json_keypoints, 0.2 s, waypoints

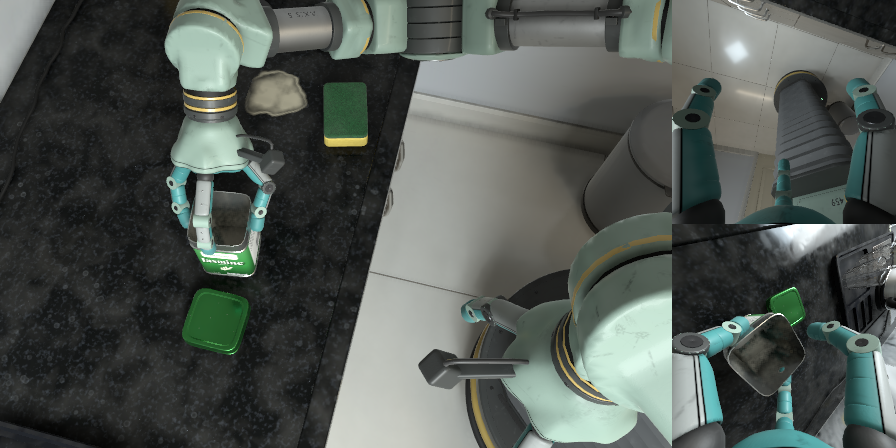R 589 -431 112, 36 50 -79, 93 -18 31, 75, tips 0 -52 146, 33 19 145, -40 24 146. L 448 -66 334, 0 0 -100, 0 -100 0, 142, tips 0 82 147, 71 -41 147, -71 -41 147. Camera 625 -69 880, -20 -35 -92, -86 51 -1
{"right": {"points": [545.9, -491.4, 207.1, 544.6, -422.8, 97.8, 633.1, -440.2, 127.0], "thumb": [0.0, -51.7, 146.4], "index": [32.9, 19.0, 145.4], "middle": [-39.7, 24.1, 146.2]}, "left": {"points": [448.3, -66.7, 453.9, 448.2, -147.5, 333.8, 447.9, 14.6, 334.1], "thumb": [0.0, 82.0, 146.6], "index": [71.1, -41.0, 146.5], "middle": [-71.1, -41.1, 146.5]}}

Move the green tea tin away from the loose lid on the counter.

{"right": {"points": [544.7, -491.1, 208.3, 554.5, -424.7, 102.6, 620.9, -437.8, 124.6], "thumb": [0.0, -38.7, 145.4], "index": [23.9, 14.0, 143.4], "middle": [-24.7, 14.1, 143.2]}, "left": {"points": [448.1, -66.3, 454.0, 448.2, -147.2, 333.9, 447.8, 14.9, 334.1]}}
